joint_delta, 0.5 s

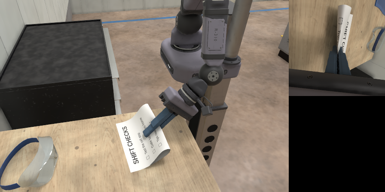R joints -81 32 126 -81 44 58, 303 347 33, 70 6 -71, 71 6 71, 2. Torso joints 846. Camera 423 841 594, -16 -76 -62, -98 21 0

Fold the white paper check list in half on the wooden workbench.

R473491510521509505523
